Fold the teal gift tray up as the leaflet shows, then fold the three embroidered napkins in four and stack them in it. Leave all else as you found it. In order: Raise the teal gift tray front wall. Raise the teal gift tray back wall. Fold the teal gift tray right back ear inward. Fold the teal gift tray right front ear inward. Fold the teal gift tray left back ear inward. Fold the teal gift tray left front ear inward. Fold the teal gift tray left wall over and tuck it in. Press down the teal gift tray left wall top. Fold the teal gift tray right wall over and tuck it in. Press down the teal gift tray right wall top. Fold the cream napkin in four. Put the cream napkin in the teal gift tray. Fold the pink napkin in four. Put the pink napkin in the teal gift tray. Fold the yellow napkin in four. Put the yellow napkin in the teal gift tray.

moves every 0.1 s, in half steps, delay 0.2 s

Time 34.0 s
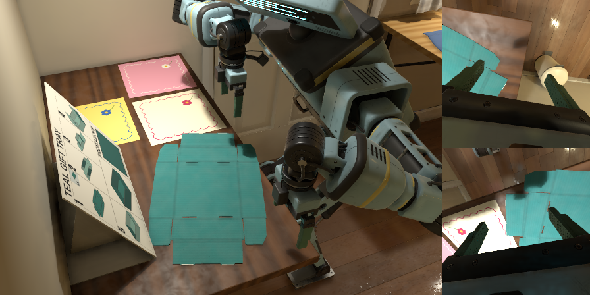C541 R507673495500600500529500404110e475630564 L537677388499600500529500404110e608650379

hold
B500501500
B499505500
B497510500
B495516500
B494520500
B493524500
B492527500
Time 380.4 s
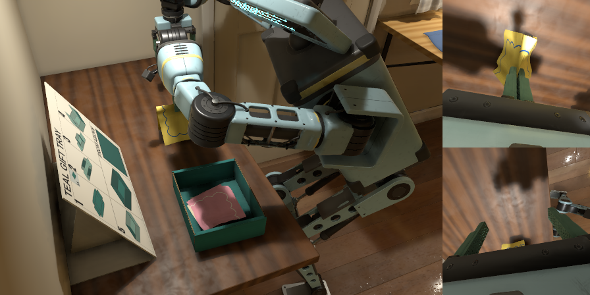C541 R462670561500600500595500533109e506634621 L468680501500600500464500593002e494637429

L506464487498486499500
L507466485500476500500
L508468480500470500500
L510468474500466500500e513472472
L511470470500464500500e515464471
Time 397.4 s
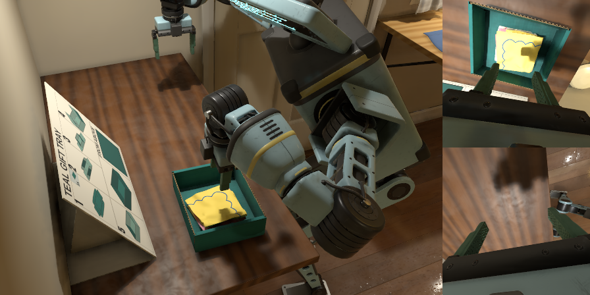C541 R462670561500600500595500533109e506634621 L499670420497599511529511405060e551639361

L491474558490514499509
L490478560490516499500
L490484562490516497506
L490490562492516498500
L487494563496516499505
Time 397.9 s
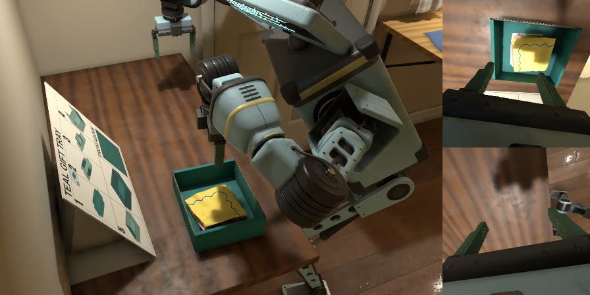C541 R462670560500600500595500533109e506634621 L496664436500600502516502401083e534629371

L487496563498516499500
L489498564500516500506e456478547
L489498565502516501500e461478547
L487498565502516501505
L486498567500516500500
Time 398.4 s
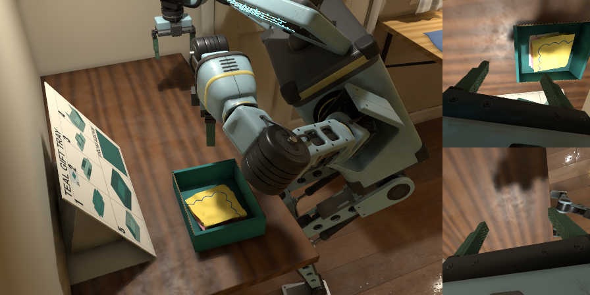C541 R462670561500600500595500533109e506634621 L493663454500600500500500400094e521623384

L486498567500516500505
L486498567499516502500
L485500564501514502504
L486500561502514501500e474490553
L488500555500514500500
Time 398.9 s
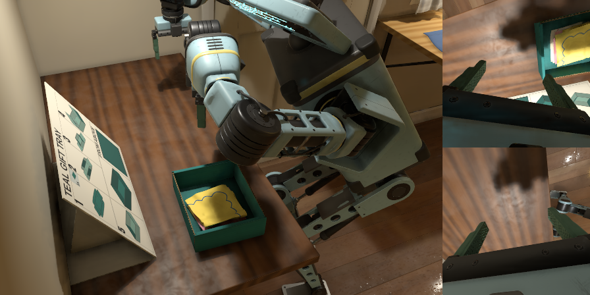C541 R462670561500600500595500533109e506634621 L489662472500600500485500401108e510621399

L492498541500510500500
L494500525
L497500510502502501500
L499500502
hold
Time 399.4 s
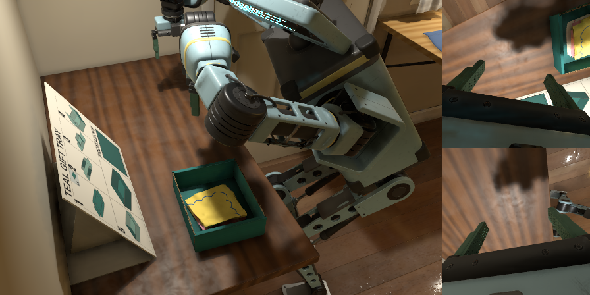C541 R462670561500600500595500533109e506634621 L487662481500600500478500403108e506619408

hold
hold
hold
hold
hold
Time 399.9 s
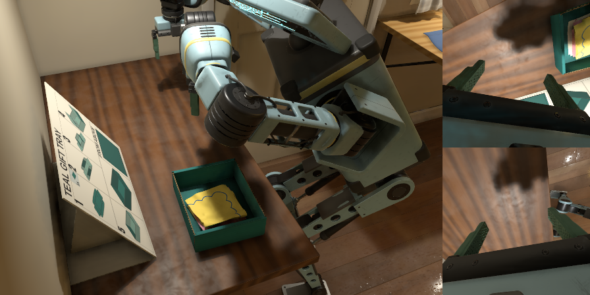C541 R462670561500600500595500533109e506634621 L487662481500600500478500403108e506619408

hold
hold
hold
hold
hold
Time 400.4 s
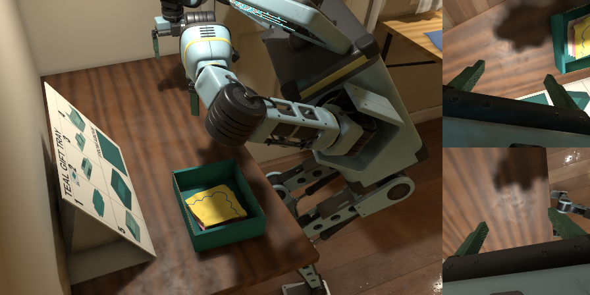C541 R462670561500600500595500533109e506634621 L487662481500600500478500403108e506619408

done
